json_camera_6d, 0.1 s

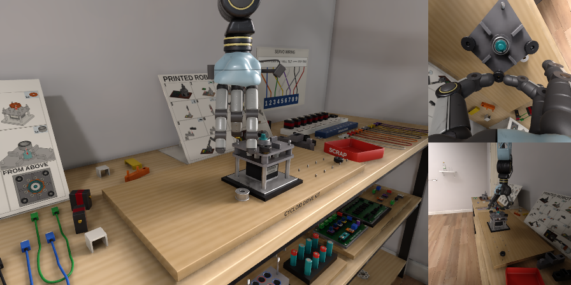R 52 -23 601, 1 96 28, -10 28 -96, 16, tips 0 -22 158, 30 96 176, 0 17 161, -30 96 176. Camera 293, -1 -96 -29
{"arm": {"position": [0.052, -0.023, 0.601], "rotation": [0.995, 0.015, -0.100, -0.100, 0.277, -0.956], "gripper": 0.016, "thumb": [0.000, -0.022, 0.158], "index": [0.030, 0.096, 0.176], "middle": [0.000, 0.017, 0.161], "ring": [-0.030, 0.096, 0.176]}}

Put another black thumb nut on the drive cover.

{"arm": {"position": [0.052, -0.017, 0.603], "rotation": [0.995, 0.015, -0.100, -0.101, 0.277, -0.956], "gripper": 0.002, "thumb": [0.000, -0.013, 0.153], "index": [0.030, 0.095, 0.176], "middle": [0.000, 0.003, 0.153], "ring": [-0.030, 0.095, 0.176]}}
